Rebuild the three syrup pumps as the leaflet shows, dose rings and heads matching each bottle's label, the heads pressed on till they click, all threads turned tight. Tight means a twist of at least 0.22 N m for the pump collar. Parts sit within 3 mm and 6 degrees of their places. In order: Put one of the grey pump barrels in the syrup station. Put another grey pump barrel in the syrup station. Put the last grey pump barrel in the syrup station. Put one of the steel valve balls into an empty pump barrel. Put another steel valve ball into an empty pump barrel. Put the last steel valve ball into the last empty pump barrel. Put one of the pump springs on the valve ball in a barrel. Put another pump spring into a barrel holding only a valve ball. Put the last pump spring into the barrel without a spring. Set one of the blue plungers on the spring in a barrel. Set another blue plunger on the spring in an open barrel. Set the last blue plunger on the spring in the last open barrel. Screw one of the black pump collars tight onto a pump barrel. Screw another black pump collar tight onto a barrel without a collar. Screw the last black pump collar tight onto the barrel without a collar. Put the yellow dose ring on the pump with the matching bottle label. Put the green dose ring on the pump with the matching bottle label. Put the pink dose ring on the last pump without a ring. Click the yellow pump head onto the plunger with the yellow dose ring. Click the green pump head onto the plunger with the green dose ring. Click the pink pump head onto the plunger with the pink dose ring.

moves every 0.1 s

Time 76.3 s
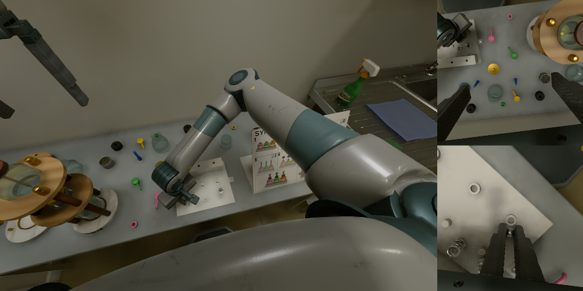C556 R466674294501600501431502428013e521576348 L412560311500600500403500475128e351508254 E485555

R502485498
R506471502
R517460512499501501500
R530459525500502500500
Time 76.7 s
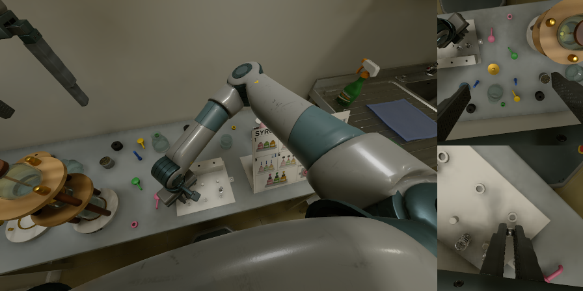C556 R467669295500600501431501428013e525571350 L413560311500600500403500475128e352508254 E485555

R540461534
R545464538499502500500
R546466539499502500500e566461513
R546467539500503500500
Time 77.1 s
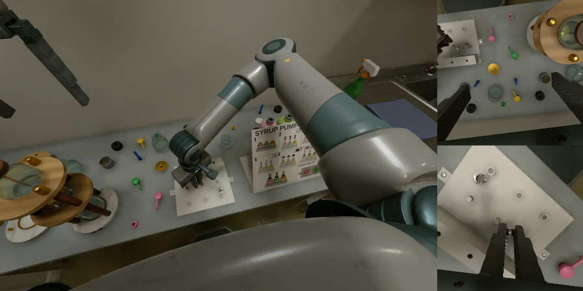C556 R481655308499600500429500430013e545558356 L413560311500600500403500475128e351507255 E485555

R546467539
R546468539500503499500
R547469539
R548470540500503499500
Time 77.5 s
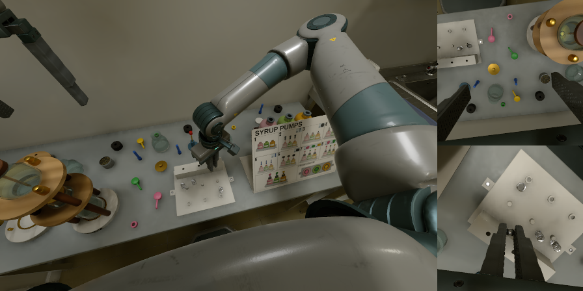C556 R497643322500600500427500432013e568546356 L412559311500600500403500475128e351508254 E485555

R548472541e569475486
R549475541500503500500e566478481
R550479542
R550483543500503500500
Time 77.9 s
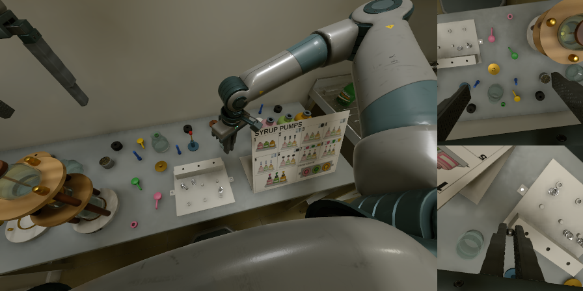C556 R513635336500600500425499434013e592538350 L412559311500600500403500475128e351508254 E485555

R551486544
R551491544501502499500e551498476
R552494545501502499500e546501476
R552497545501503499500e540502477
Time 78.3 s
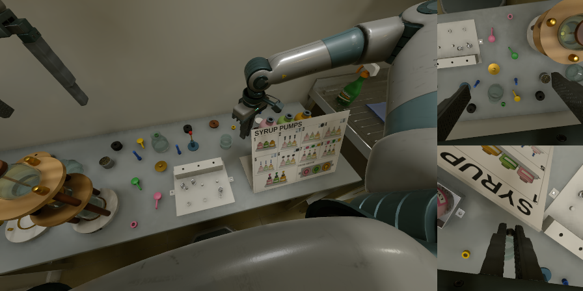C556 R530631351499600500423499436013e611538341 L412559311500600500403500475128e351508254 E485555

R552499544e535504478
R551499544501503500500e529504480
R551500545
R551501544501503499500
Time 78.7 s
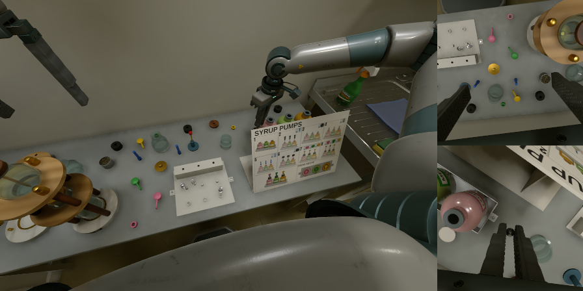C556 R545631364499600500422499438013e623539333 L412559311500600500403500475128e351508254 E485555

R547504540
R540507534500502499500
R529512525
R519516516
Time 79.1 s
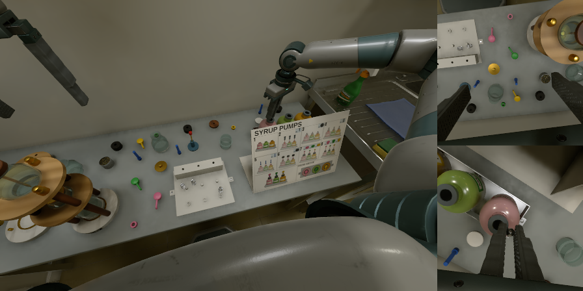C556 R562634379500600499420499440013e627542330 L412559311500600500403500475128e351508254 E485555

R509517507501501500500
R504515502
R501510500
L500499498
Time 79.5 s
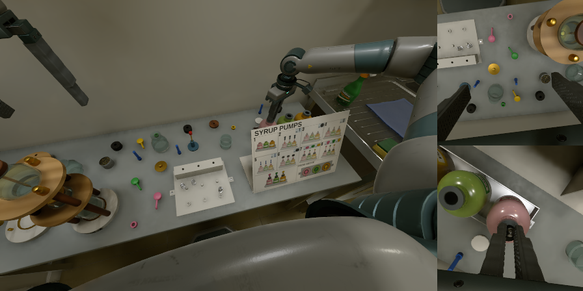C556 R565639381500600500419500441013e628545330 L412559311500600500403500475128e351508254 E485555

hold
hold
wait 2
R498498499
hold
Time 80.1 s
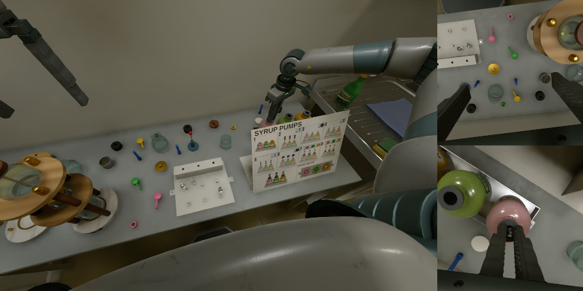C556 R564640381500600500419500441013e627545330 L412559311500600500403500475128e351508254 E485555

R498498498
hold
hold
R500499499
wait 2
R501499501
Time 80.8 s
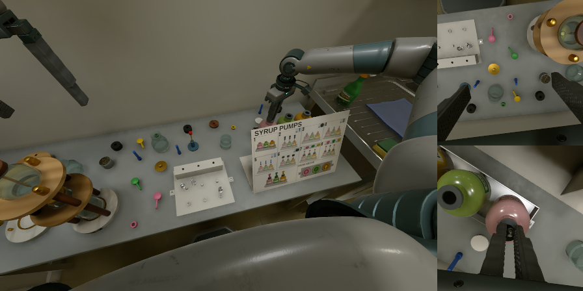C556 R564640381500600500419500441013e627545330 L412559311500600500403500475128e351508254 E485555

R502500502
hold
R501499500500500500511
hold
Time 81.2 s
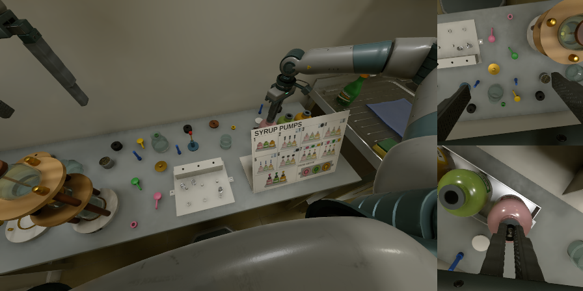C556 R564640382500600500419500441013e627545330 L412559311500600500403500475128e351508254 E485555

R500499499
hold
R499497498500500500512
R493487494e495490503
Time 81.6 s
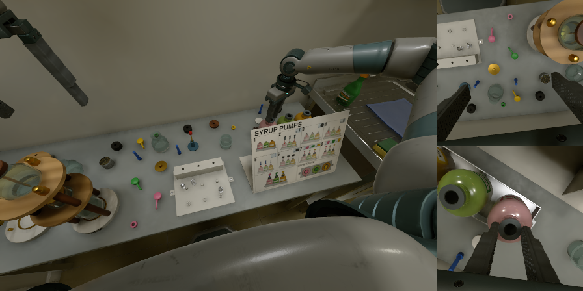C556 R565640382500600500419500441036e627545330 L412559311500600500403500475128e351508254 E485555

R484477488500501500500e493486504
R470476479500503500500
R458483470500504499500
R450492464500504500500
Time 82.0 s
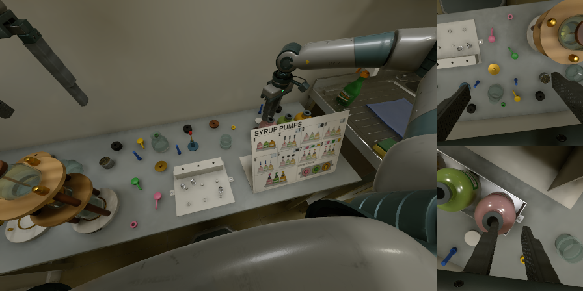C556 R556633376500600500418500443036e625541332 L412559311500600500403500475128e351508254 E485555

R446497462500504500500
R446500461500504500500e468494522
R446501461500504500500e462494524
R446502461500504500500e457495525
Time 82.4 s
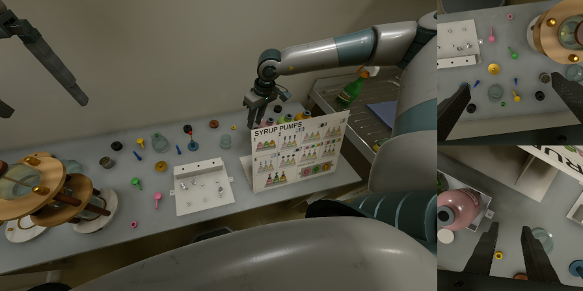C556 R540633365500600501416501446036e614539339 L412559311500600500403500475128e351508254 E485555

R446502461499504501500e455497524
R446502461499504501500
R447503460499504501500
R450505457500504501500
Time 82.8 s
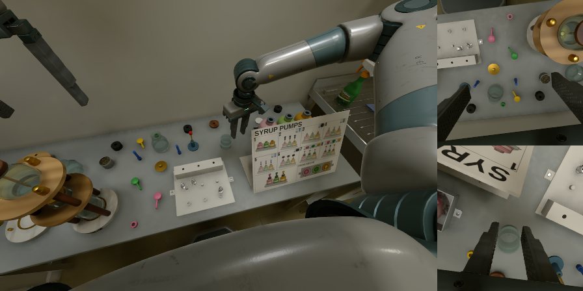C556 R521634353500600500413501451036e599538347 L412559311500600500403500475128e351507254 E485555

R454508454500504500500
R461512449500505500500e450507517
R469516446500505501500e451511513
R480521443499504501500
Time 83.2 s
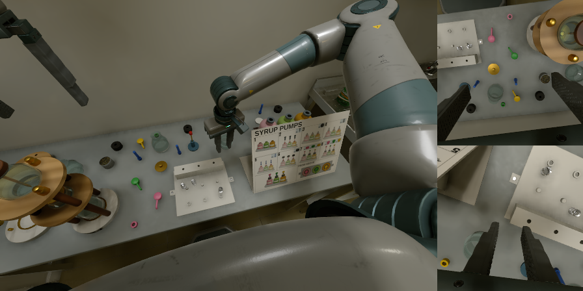C556 R505638335501600501410501456036e581540353 L412559311500600500403500475128e351507254 E485555

R490526441499504501500
R498529442499504501500
R502532444500504501500
R503532452500504500500
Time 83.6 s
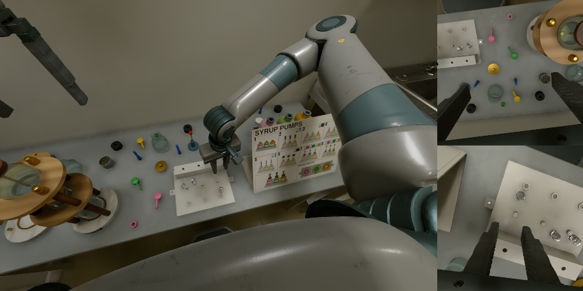C556 R502647315500600500408500460036e570550356 L412559311500600500403500475128e351507254 E485555

R503531462500503500500
R502529476e485531500
R502526487e493524499
R502517495500501500500
